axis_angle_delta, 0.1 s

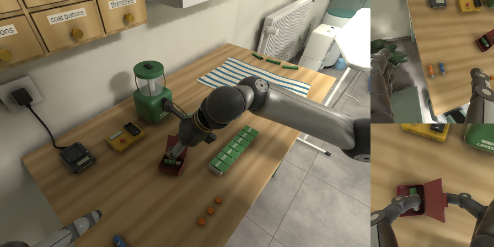R 627 -32 57, 54 12 -84, 35 -93 9, 34, tips 0 -27 129, 23 103 129, 0 25 131, -23 103 129. L 558 307 176, 46 -31 -83, -30 -94 19, 126, tips 0 76 145, 23 -74 147, 0 -74 147, -23 -74 147. Camera 348 226 511, 48 -53 -70, -74 -67 0

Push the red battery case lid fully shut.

right position: -0.3 0.6 0.4; gripper: 3.5; thumb: 0.0 0.0 0.0; index: 0.0 0.0 0.0; middle: 0.0 0.0 -0.1; ring: 0.0 0.0 0.0
left position: 0.0 0.0 0.0; rotation: 0.59 -0.81 -0.03 0.1
